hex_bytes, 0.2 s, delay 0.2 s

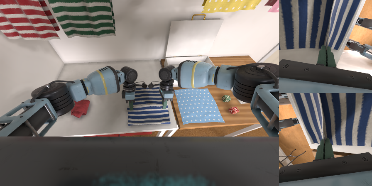R 147 574 303, 2 90 -43, -6 43 90, 2. L -48 573 295, 3 91 -42, 6 -42 -90, 2. Base. Head 0 55. Camera 738, 0 82 57, 100 0 0

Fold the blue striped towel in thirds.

80A86C81E8508117FCF917FE78C82B7AE7FC7FBF90800800800800800
